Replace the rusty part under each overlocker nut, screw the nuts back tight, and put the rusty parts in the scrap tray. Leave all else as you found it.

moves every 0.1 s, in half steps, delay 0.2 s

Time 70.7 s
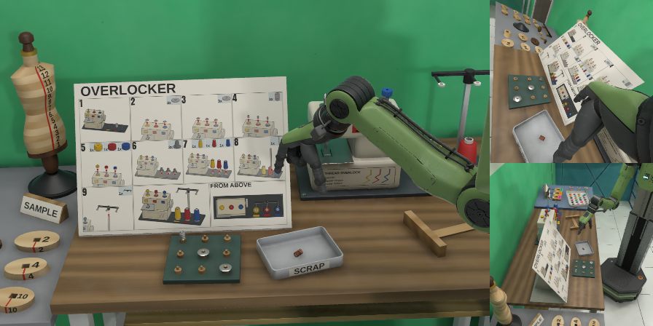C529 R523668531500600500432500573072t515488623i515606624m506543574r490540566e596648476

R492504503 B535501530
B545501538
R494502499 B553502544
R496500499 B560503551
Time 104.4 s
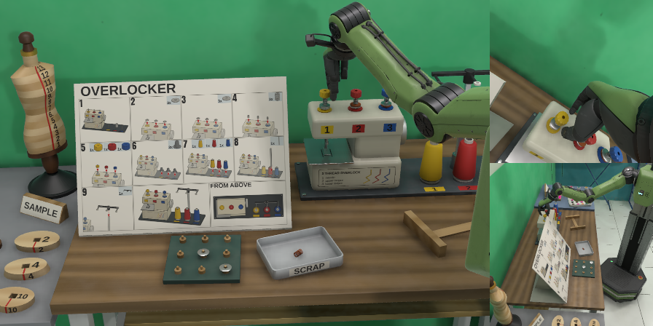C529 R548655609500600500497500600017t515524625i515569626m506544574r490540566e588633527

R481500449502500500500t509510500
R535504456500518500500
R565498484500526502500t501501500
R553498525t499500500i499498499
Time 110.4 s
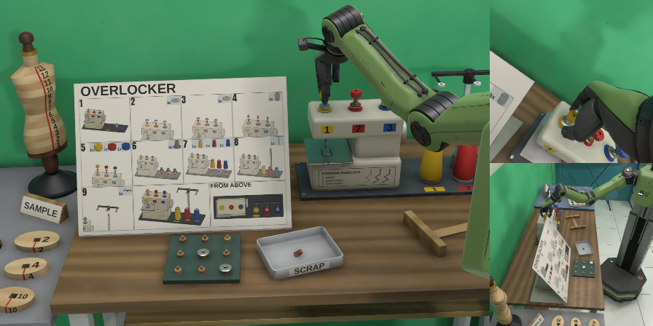C529 R545655603500600501498499600019t516526624i515576626m506544574r490540566e587636525

R444500531500478500500
R436500494500478500500
R458500456502492500500t509505500
R501500448502510500500t512510500
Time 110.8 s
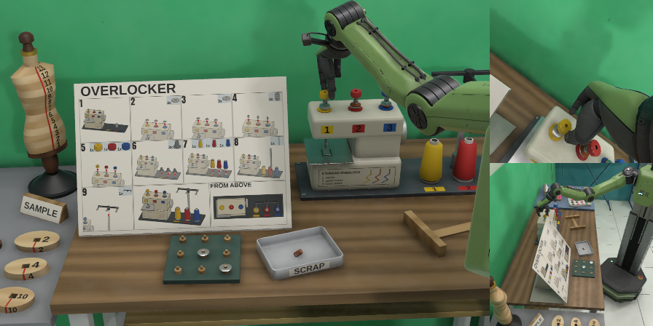C529 R543655610500600499490501600024t504517624i515569626m506544574r490540566e585629527

R550504465500524500500t504504500
R564498506500522500500t500501500
R548502543498510498500
R503498550498492500500t498499500i499492499
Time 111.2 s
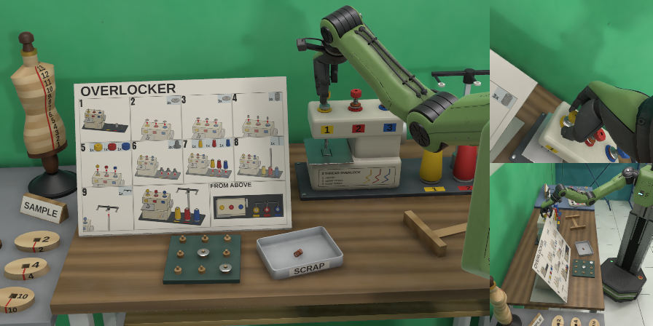C529 R543654603499600501497499600020t517525624i517577627m506544574r490540566e587636524

R452498531500478500500i500499500
R434500500500478500500
R457500474502490500500t507504500
R490502469502504502500t515509500
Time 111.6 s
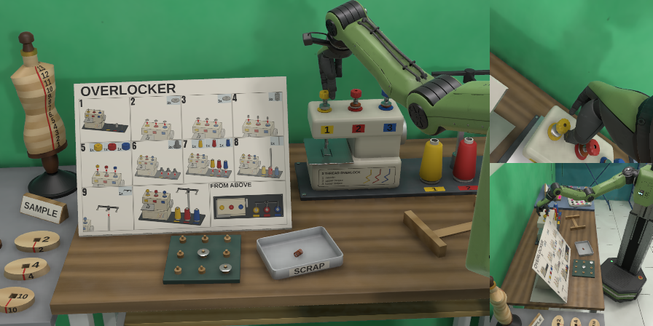C529 R544655610500600499491501600022t504519624i515569626m506544574r490540566e585629527

R521506483500512500500
R528502498500510500500t501502500
R520500503500506500500t498500500
hold
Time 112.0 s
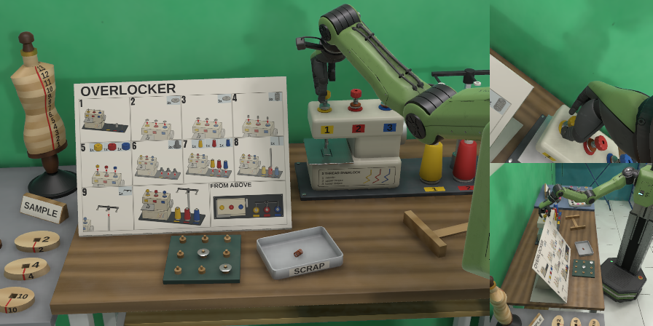C529 R542655606500600500493500600016t517525624i515569626m506544574r490540566e585633526

hold
hold
hold
Rt500503500i500495500
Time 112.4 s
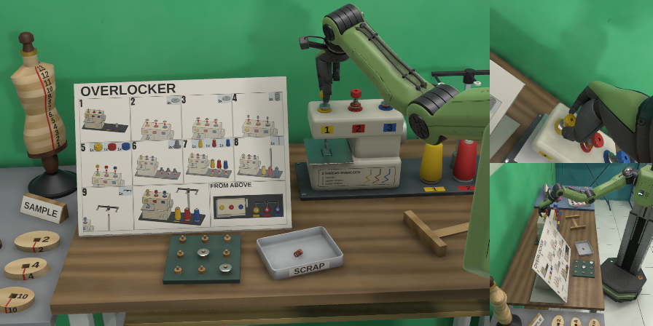C529 R544655606500600500494500600016t515525624i515569626m506544574r490540566e586633526

Rt500504500i500494500
Rt500504500
Rt500501500i500493500
Rt500501500i500496499
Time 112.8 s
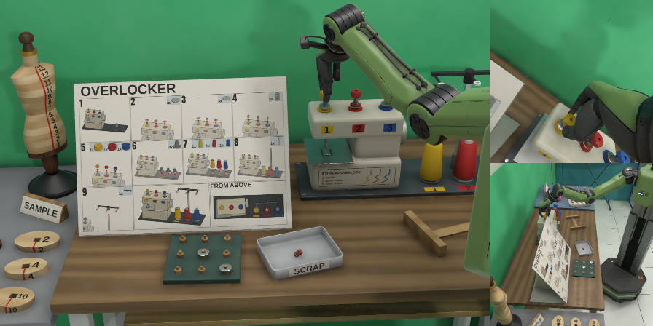C529 R544655606500600500494500600012t515527624i516565626m506544574r490540566e586633526

Rt501506499i501492498m500500498r500501499
Rt501511497i502489496m500500497r500500497
hold
R500498498t501512497i502489497m500500497r500500497
Rt501511498i501489497m500500497r500500497
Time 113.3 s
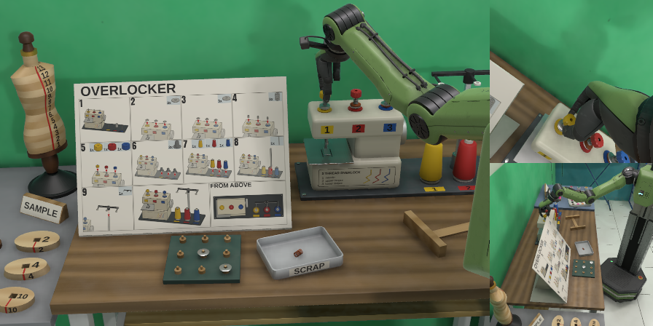C529 R544655606500600500494500600011t515528624i516563626m506544573r490540565e586633526

Rm500500497
Rm500500497r500500497
hold
Rm500500497r500501497
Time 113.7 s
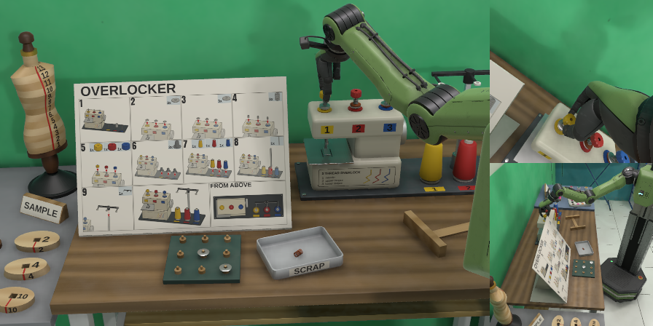C529 R544655606500600500494500600010t515528624i515563626m506544569r490540561e586633526

hold
Rm500500497r500501498
hold
Rm500501497r500501499
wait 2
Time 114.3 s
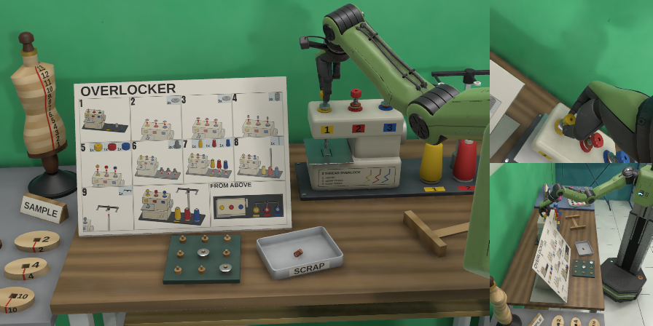C529 R544655606500600500494500600010t515529625i515563626m507544564r490541557e586633526

Rr500501499
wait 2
Rt501505499i501495499m500500501r500499502
Rt500496500i500504500m500500502
Rt498495500i501505500m500500503r500499503
Rt493497500i506503500m500500503r500499503
Rt488502500i512498500
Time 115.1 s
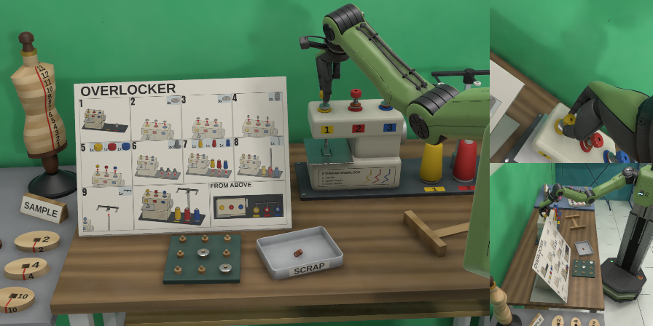C529 R544655606500600500494500600012t515528625i515564626m507545563r490542557e586633526

Rt486506500i514494500m500500502r500500502
Rt490508500i510492500
Rt498509500i502491499m500500502r500500501
Rt506511500i496489498r500500501
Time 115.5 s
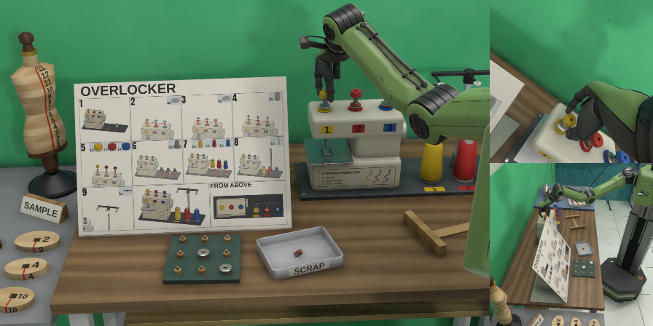C529 R544655606500600500494500600013t504527625i526565626m507545566r490541560e586633526

Rt509512499i493488497
Rt510507500i495492498r500500501
Rt510506499i495492497
Ri495493497m500500501
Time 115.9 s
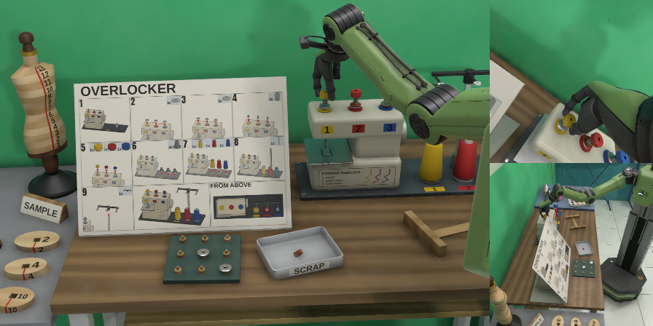C529 R544655606500600500494500600002t502534625i529557626m507545568r490541561e586633526

Rt511507498i494493496
Rt511507498i493493496
Rt512508497i493492496
Rt513508498
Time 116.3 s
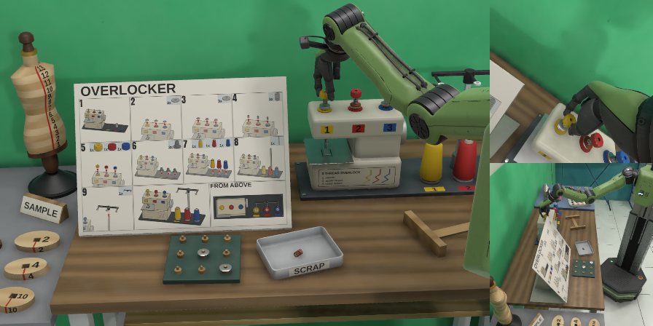C529 R544655606500600500494500600004t503533625i526559626m507545569r490541562e586633526

Rt513509498i495491497
Rt513510498
Rt509498500i497502500r500500501
Rt508495500i499505500
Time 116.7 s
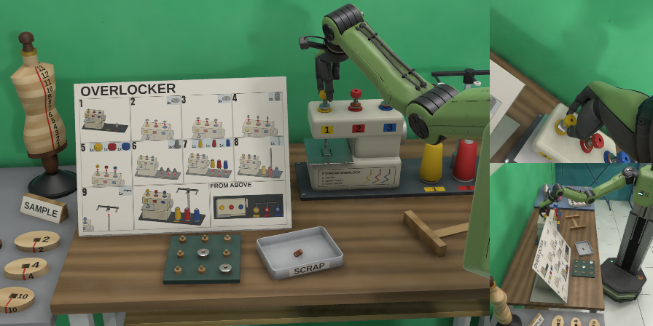C529 R543655606500600500494500600008t506530624i519561626m507545569r490541562e586633526

Rt505495500
Rt498498500i504503500
Rt490501500i510499500
Rt485505500i513495500
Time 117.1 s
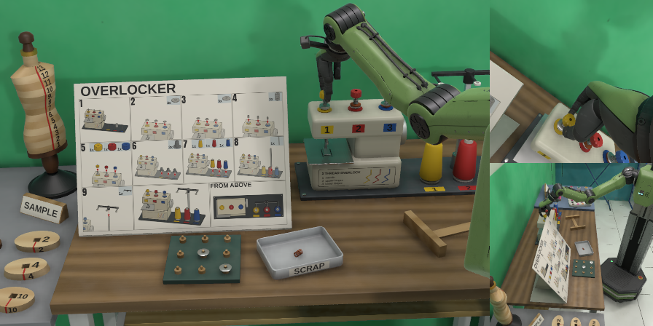C529 R544655606500600500494500600015t515525624i516566626m507545569r490541563e586633526

R502500500t487507500i512493500
Rt494509500i505492500
Rt503511500i498490499
Rt509512499i494488497
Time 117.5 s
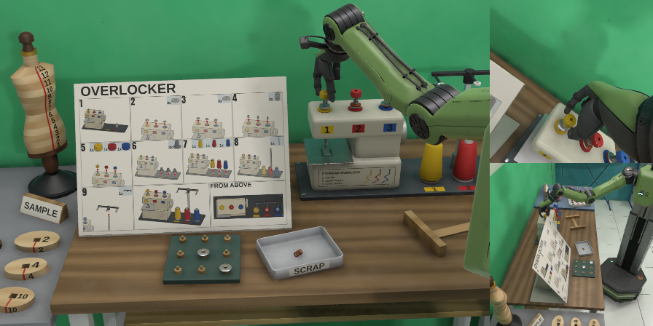C529 R544655606500600500494500600011t501528625i529563626m507545569r490541563e586633526

Rt511507500i494491497
Ri495493497
Rt510506499i495493497
Rt511506499i495493497
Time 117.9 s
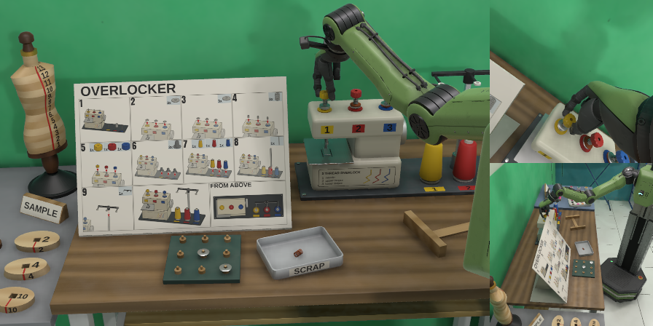C529 R544655606500600500494500600001t501535625i528557626m507545569r490541563e586633526

Rt512507498i494493497
Rt513507498i493493497
Rt515507498
Rt515508498i495491496
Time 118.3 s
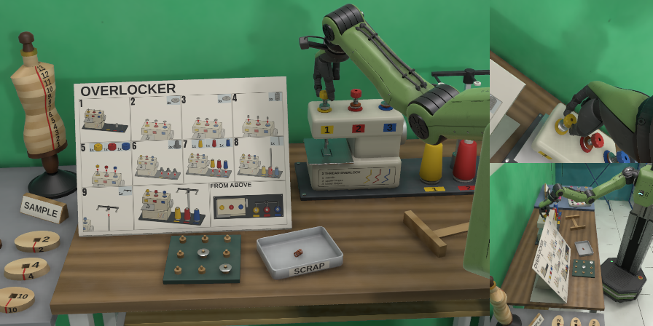C529 R544655606500600500494500600003t502533624i525558626m507545569r490541563e586633526

Ri496491496
Rt511509498
Rt509503499i499496498
R492498496t508496500i500503500
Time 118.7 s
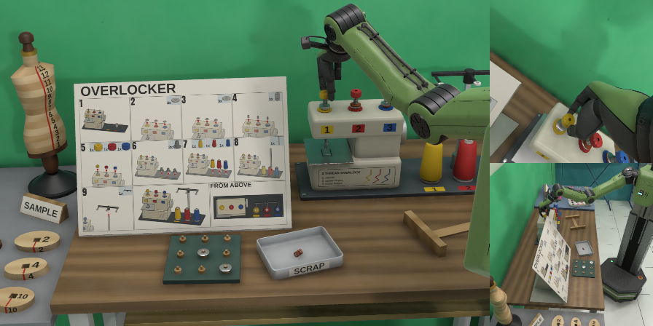C529 R545655607500600500494500600007t507531624i517561626m507545569r490541563e586633526

Rt508493501i500507501
hold
R500498498
R502500500
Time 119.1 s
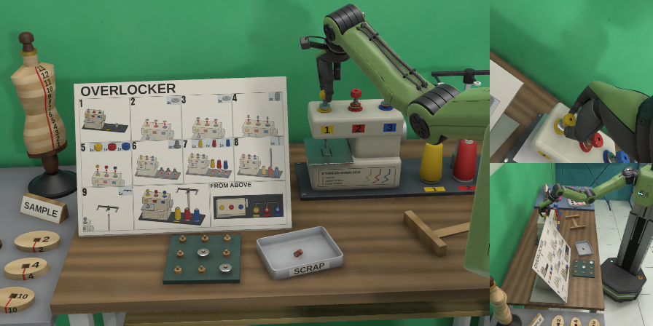C529 R544655606500600500494500600013t513527624i516565626m507545569r490541563e586633526

hold
hold
Rm500499504r500499502
Ri499501499r500499503
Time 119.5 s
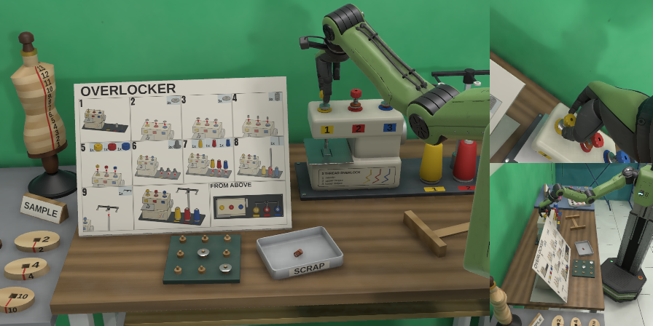C529 R544655606500600500494500600017t515524625i516568626m507545569r490541563e586633526

Rt500503500i499496499m499499504
Rt500506500i500493500
Rt500506500i500495500
Rt500506500i501495500m500500501
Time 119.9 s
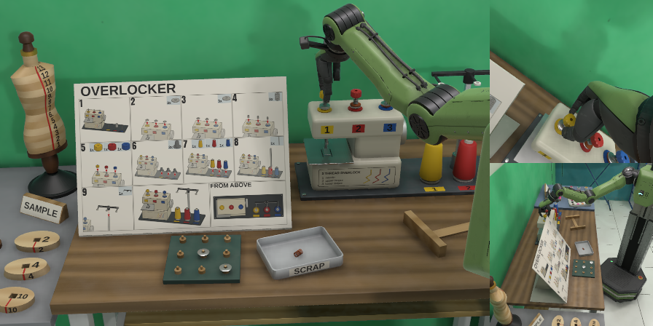C529 R544655606500600500494500600015t515525625i515567625m506544573r490540566e586633526

Rt500503499i500496499
Rt501507498i501491498m500500498r500500498
Rt501511496i502487496m500500497r500500497
Rt501512497
Rt501513497i502487496m500500497r500500497
Rm500500497r500500497
Rm500500497
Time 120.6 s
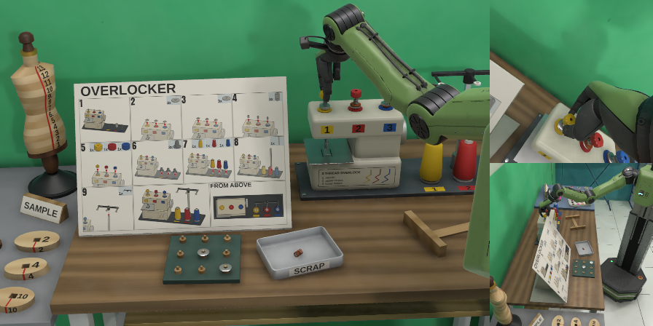C529 R544655606500600500494500600010t515528624i516563626m506544572r490540563e586633526

Rm500500497r500500497
hold
Rm500500497r500501497
hold
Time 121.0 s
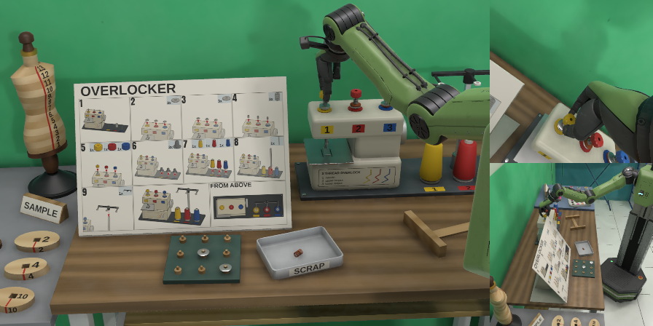C529 R544655606500600500494500600010t515529625i515563626m506544568r490540560e586633526

Rm500500497r500501498
hold
hold
Rm500501498r500501499
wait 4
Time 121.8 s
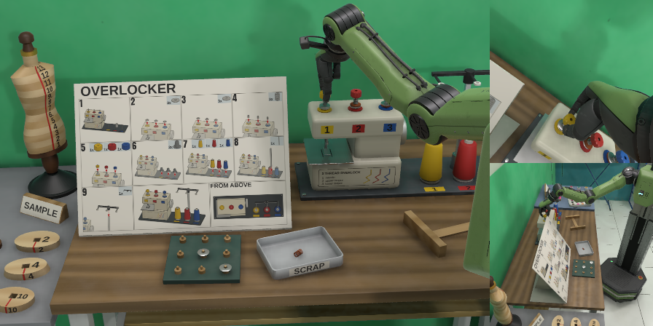C529 R544655606500600500494500600010t515529625i515563626m506545563r490543556e586633526

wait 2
Rt501509498i502491498m500500501r500500501
Rt500498500i500502500m500500502r500499502
Rt499495500i500505500m500500503
R498500498t495496500i505503500r500499502
Rt489500500i510500500m500500502r500500502
Rt486505500i514495500m500500502r500500502
Rt487507500i511493500r500500502
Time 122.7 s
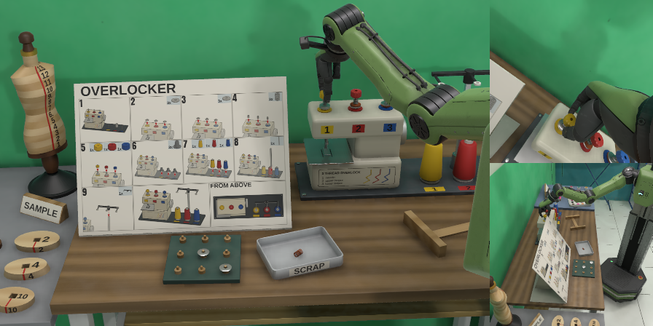C529 R544655606500600500494500600016t513525625i518567626m506545565r490541558e586633526

Rt496509500i505492499m500500502
Rt505511500i497489498r500500501
Rt511513498i493487496r500500501
Rt511508499
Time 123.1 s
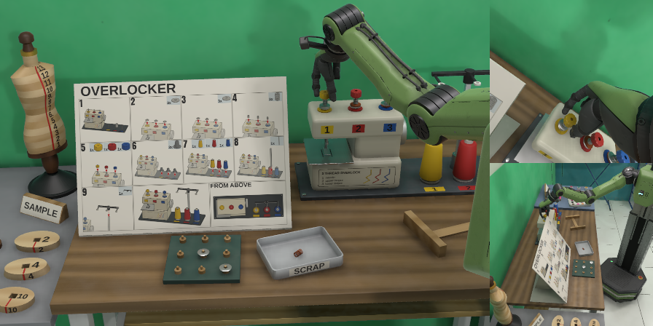C529 R544655606500600500494500600005t500532625i531559626m506545568r490541560e586633526

Rt511507499i495492497m500500501
Ri494492497
Rt511508498i494492496r500500501
Rt511509497i493492496
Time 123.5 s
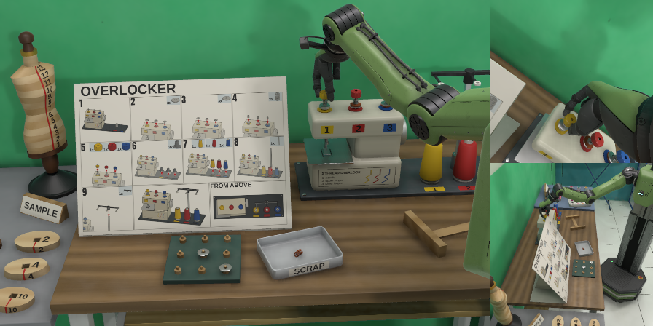C529 R544655606500600500494500600003t504533625i528557625m506545569r490541561e586633526

Rt512510497i493492496
Rt513511497
Rt513512497i495491497
Rt508512496
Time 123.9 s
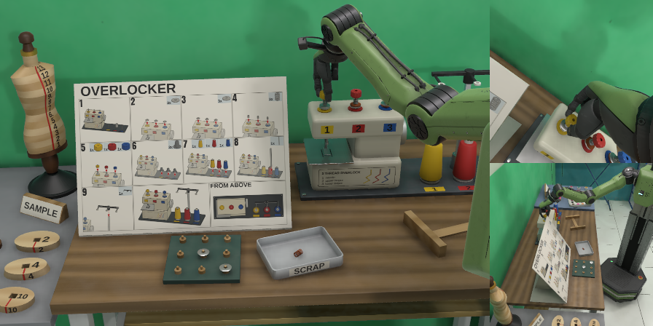C529 R542655606500600500494500600006t509530625i521559625m506545569r490541562e586633526

Rt500496500i496504501
R516498501t498491501i497507501
Rt497489501i497509501
Rt495493500i501504499
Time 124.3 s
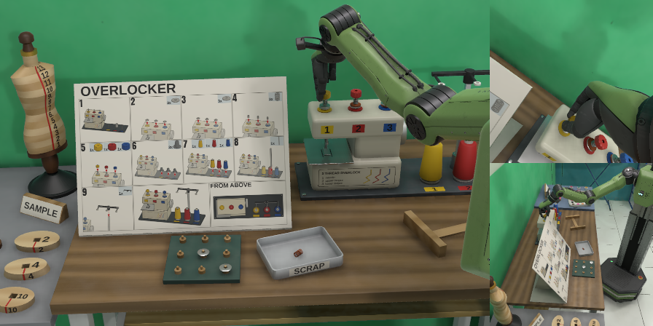C529 R542655606499600500494500600004t519534624i516561626m506545569r490541562e585633526

Rt490498500i508501500
R494500500t485503500i514497500
Rt484507500i514493500
Rt491509500i508492499
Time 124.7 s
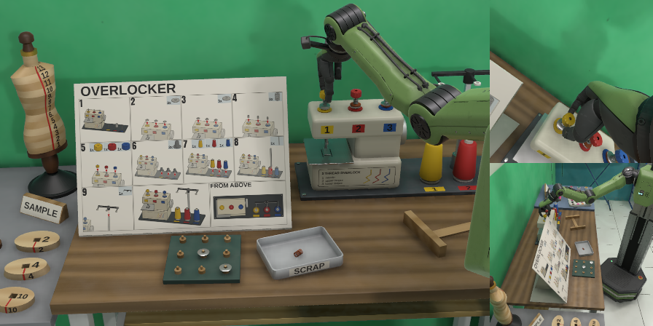C529 R544655606500600500495500600016t511524625i520567626m506545569r490541562e587633526

Rt501511500i500490499
Rt509513499i494488497
R502500500t510512498i493487496
Rt511508499i495491497
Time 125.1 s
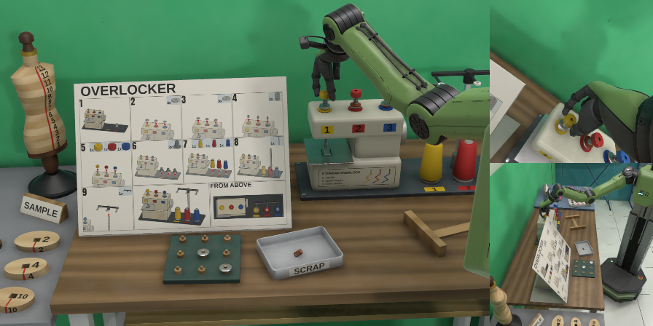C529 R544655606500600500494500600002t501534625i529557625m506545569r490541562e586633526

Ri495492497
Rt512507499i494492497
Rt512508498i493492496
Rt513509497i493492496
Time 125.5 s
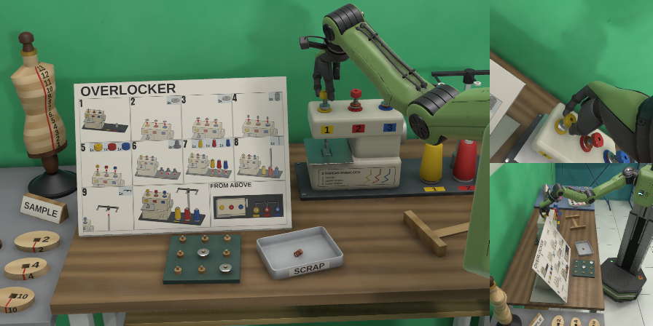C529 R544655606500600500494500600003t503533625i527557626m506545569r490541562e586633526

Rt513510497i494491496
Rt514511496i495491496
Rt511513496
hold
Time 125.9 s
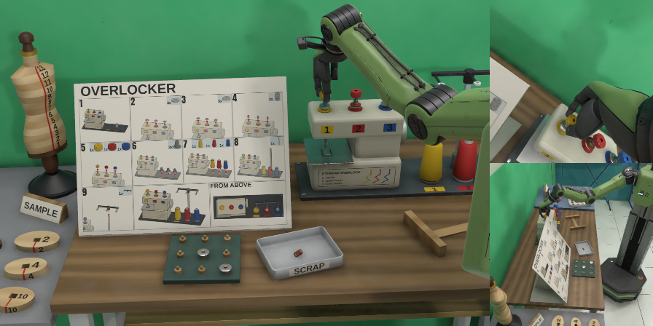C529 R542655606500600500494500600007t511530625i520559625m506545569r490541562e586633526

Rt499504498i499495498
Rt498495500i498504500
Rt497489501i497509501
hold
hold
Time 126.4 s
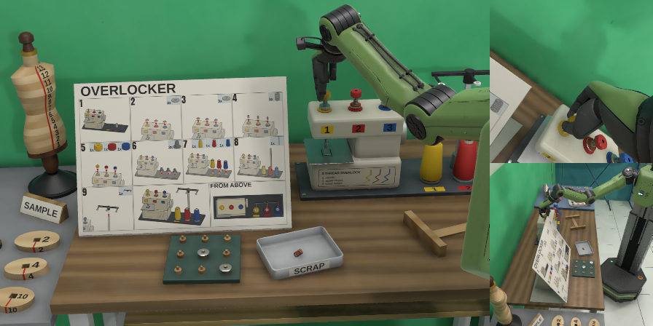C529 R542655606499600500494500600004t519533623i517560625m506545569r490541562e586633526

Rt498498500
R494500498i500501500
R494500498t501500500i500501500
Rt500501500m500500502r500500501
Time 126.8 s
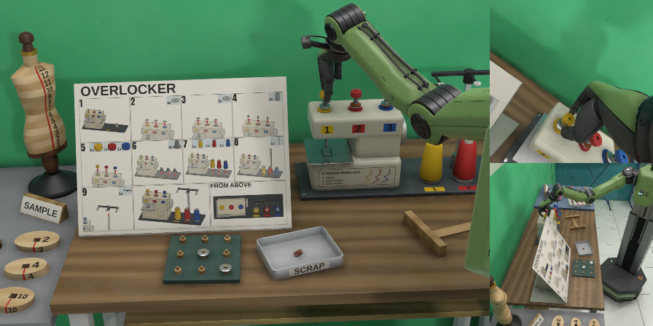C529 R544655606500600500495500600017t517524624i515567626m506545569r490541562e587633526

R502500500t499501500i500501500r500499504
Rm500500502
R502494500t499497500i500504500m500500502
R500482500
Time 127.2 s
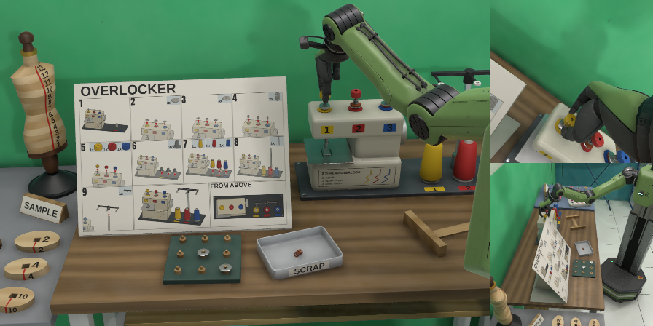C529 R544655606500600500494500600017t516525624i515568626m506545570r490541563e586633526

R504470500m500500502
R512462501
R532462500500508500500t500499500m500499501
R560470499500522500500m500499501
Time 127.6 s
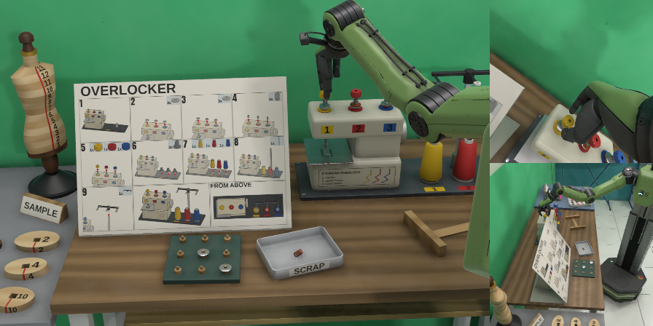C529 R544652606500600500494500600021t515522624i515572626m506545572r490540566e586632526

R578486498500530500500
R574502500500530500500
R554510499500522500500
R530512500500514500500
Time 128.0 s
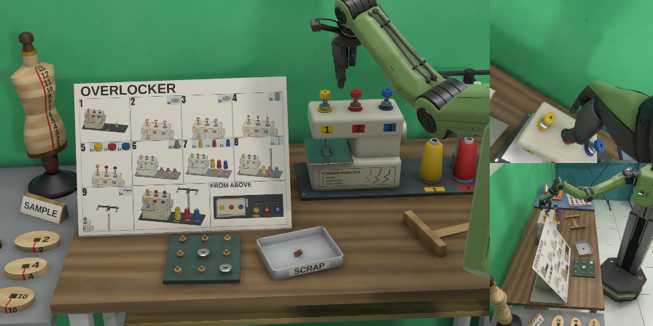C529 R554646606500600500507500600021t515521624i515572626m506544574r490540566e592632528

R510510499
hold
hold
hold
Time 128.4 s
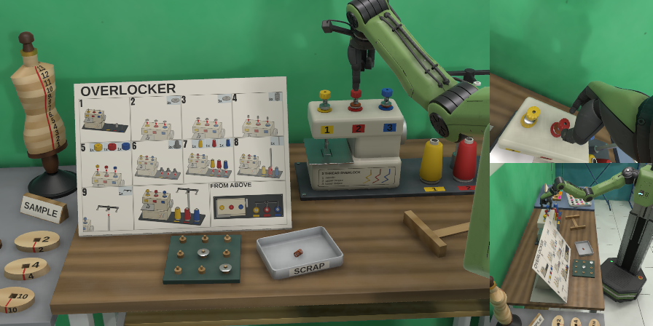C529 R562648606500600500518500598021t515521624i515572626m506544574r490540566e597634528

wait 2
R502508500500502500500t500502500i500496499
R504518500t500507499i500492498m500500498r500500499
R502526500t500502500i500497500m499500500r500499500
R500526500500502500500i500502500m500500501
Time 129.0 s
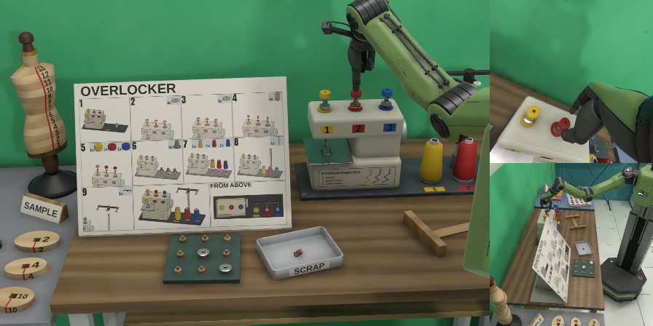C529 R562649606500600500519500598020t515522624i515570625m506544574r490540566e597634528

R500520500t500497501i500504501r500500501
R500514500m500500501
Rt500499500
hold
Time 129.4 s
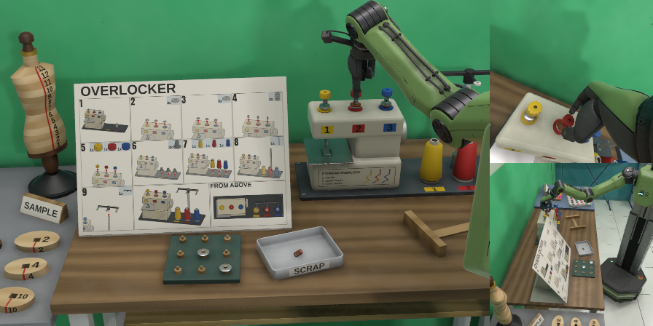C529 R562654606500600500520500598019t515523624i515570625m506544574r490540566e598636527

hold
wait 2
R513498483500508500500t500503500i500497500
R520498471500514500500t500507499i500493499m500500498r500500498
R489500479500498500500t500503500i500497500m500500499r500500499
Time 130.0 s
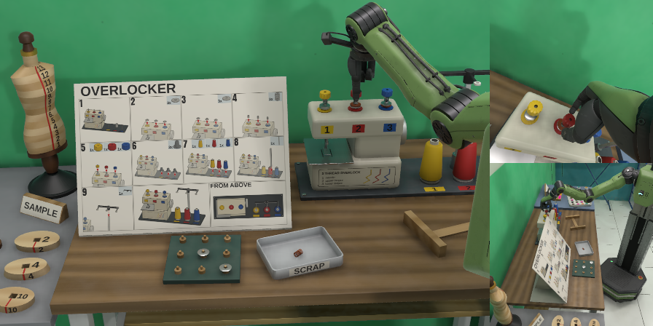C529 R562655606500600500520500598019t515523624i515571625m506544574r490540566e598636527

R450500501498476500500t500499500i499500500m500500501r500499500
R448500529498474500500m500500501r500500501
R481502545i501494499
R534498534502510500500
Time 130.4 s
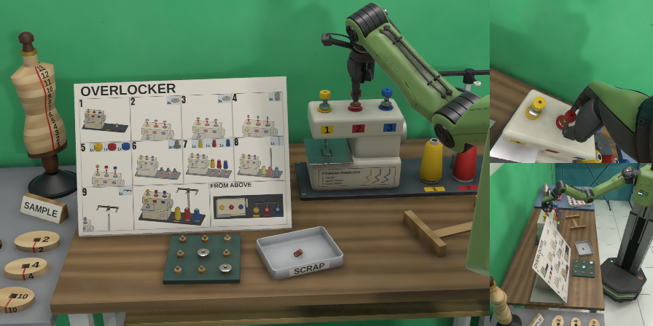C529 R560654604500600500516500599017t515526624i514573626m506543574r490540566e598638526

R566498504502526502500
R550500469500526500500
R513500455500512500500t495507499
R460502466500490500500
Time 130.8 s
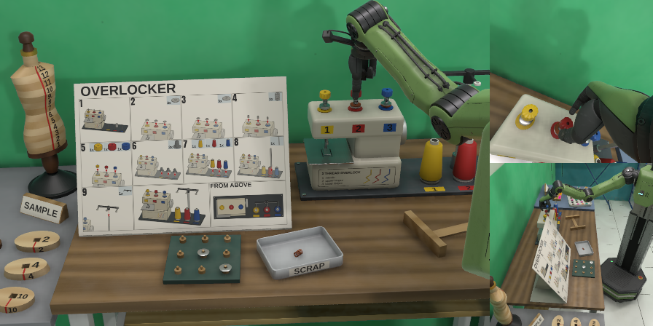C529 R565654608500600500524500597021t517520625i515569625m506543574r490540566e598635528

R432500494500472500500t500501500
R450498529500474500500
R487500545
R538498534500510500500
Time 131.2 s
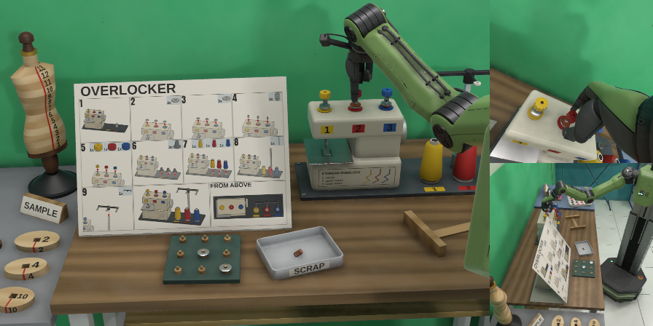C529 R559654604500600500516500599018t514525624i514573626m506543574r490540566e598638526

R566500504500526500500
R550500471500526500500
R513500455t495507499
R462502466500490500500t499503500
